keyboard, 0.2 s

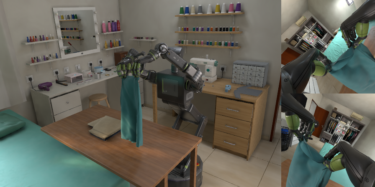R -122 378 1390, -5 85 -52, -55 -46 -70, 2, tips 17 35 124, 22 51 126, 4 54 124, -12 44 121, -27 49 110. L -41 351 1295, -28 93 -23, 90 34 27, 0, tips 14 -42 123, 23 -52 126, 4 -59 124, -13 -49 122, -27 -51 109. Base. Camera 1644, -2 34 94, 100 5 0

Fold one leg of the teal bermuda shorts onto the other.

R> x2
